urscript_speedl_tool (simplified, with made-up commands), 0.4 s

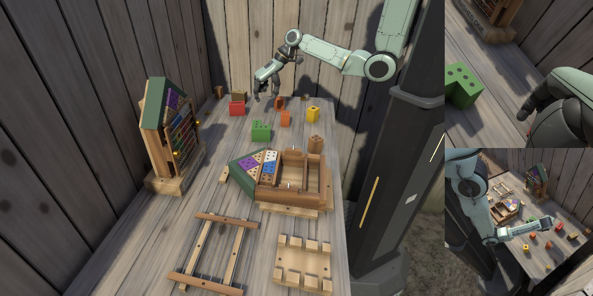R 146 514 1051, -1 100 -1, -99 -1 -13, 32, tips 20 21 149, 20 92 150, 8 53 89, -13 48 79. Base. Camera 637, -6 59 80, 99 10 0

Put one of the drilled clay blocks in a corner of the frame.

speedl(in_tool([-0.165, -0.169, 0.036, -0.01, -0.01, -0.22]), a=5)
rq_move(184)
set_thumb([0.000, 0.000, 0.000])
set_index([0.000, 0.000, 0.000])
set_middle([0.000, 0.000, 0.000])
set_ring([0.000, 0.000, 0.000])
set_base([0.000, 0.000, 0.000])
